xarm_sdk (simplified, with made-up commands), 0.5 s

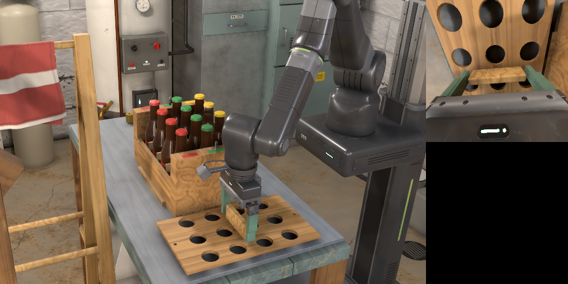R 557 235 54, 0 0 -100, 0 -100 0, 110. Base. Camera 1050 1099 741, -39 -81 -44, -90 43 3
arm.set_servo_cartesian([557.0, 234.7, 53.5, 179.9, 0.1, -0.2])
arm.set_gripper_position(850)
base.move(0.0, 0.0, 0.0)

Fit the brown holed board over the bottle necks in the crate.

arm.set_servo_cartesian([556.8, 234.6, 52.8, 179.9, 0.2, -0.2])
arm.set_gripper_position(569)
